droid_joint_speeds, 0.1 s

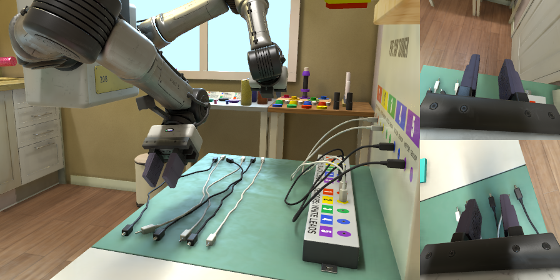R joints 100 49 -127 130 72 -113 5, 361 -350 101, -4 -76 -64, -98 14 -11, 30. L joints 117 2 -134 95 103 -110 -16, 496 142 217, 0 89 -45, 100 -1 0, 30. Torso joints 382. Base. Camera 628 -980 323, -26 94 -22, 96 27 1

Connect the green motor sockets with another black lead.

[-0.15, -0.34, -0.36, -0.23, -0.14, -0.17, -0.09, 0.68, -0.28, 0.01, -0.04, -0.01, 0.50, 0.00, 0.70, 0.68, 0.004, 0.000, 0.000, 0.00]
